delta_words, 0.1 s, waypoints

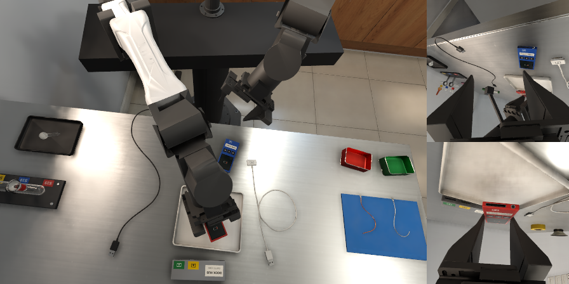R 17 527 26, 26 71 -65, 93 0 38, 39. L 72 486 279, -53 76 -37, 82 34 -47, 75. Camera 588, 4 93 36, 100 -4 0

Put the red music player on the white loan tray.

R left 1 down 4 away 2 tipaway 0 close 4 L left 1 up 1 near 1 tipaway 0
